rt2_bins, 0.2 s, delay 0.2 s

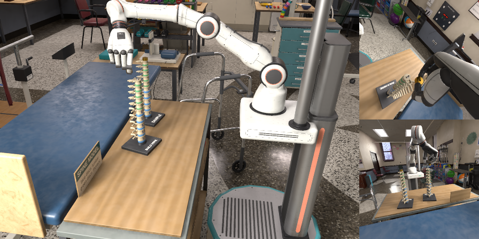R 700 109 396, -2 1 -100, -33 94 1, 11, tips 25 43 154, 25 86 156, 9 64 89, -14 60 80, -31 59 73. Base. Camera 253 1429 903, 14 -87 -48, -99 -16 0

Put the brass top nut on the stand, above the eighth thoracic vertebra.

0 127 129 128 128 128 128 255 128 128 128 128 128 128 128 128 128 128 128 128 128 128 128 128 128 128
